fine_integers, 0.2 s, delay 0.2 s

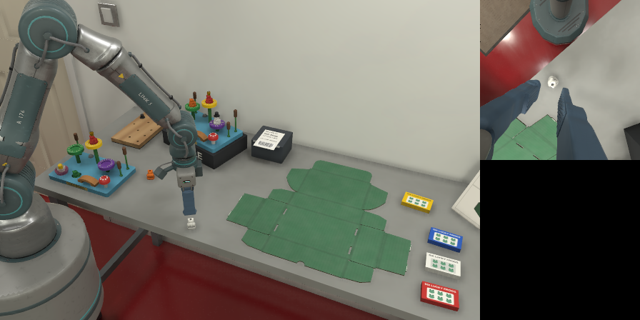R 343 -305 88, 4 3 -100, 81 59 5, 35. Base. Camera -438 -874 901, 73 37 -57, 45 -89 -1
34319,-30453,8786,14153,27756,678,3502,0,0,0

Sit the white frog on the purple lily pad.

34369,-30393,4044,14153,27756,685,3502,-7,17,1
